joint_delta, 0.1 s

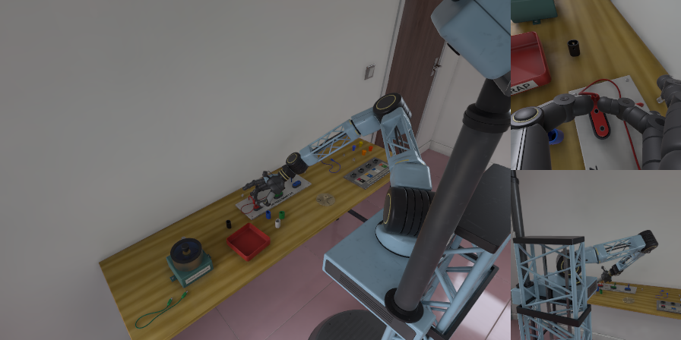R joints 54 77 54 108 -3 18 -6, 723 76 66, 26 75 -61, 94 -34 -2, 4, tips 0 -15 158, 30 94 177, 0 12 161, -30 94 176. Torso joints 587. Base. Camera -171 717 1051, 65 -48 -59, -62 -79 -5

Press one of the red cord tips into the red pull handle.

R503506495493497508496496t500507496i500500500m500490494r500500500 B500500500
